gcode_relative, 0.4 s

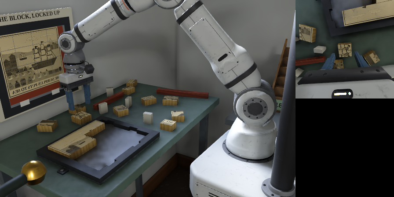R 607 219 68, 0 0 -100, 0 100 0, 62. Base. Camera -201 803 461, 60 -71 -37, -78 -63 -4

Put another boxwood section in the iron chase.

G91 G1 X0.7 Y1.1 Z-29.3
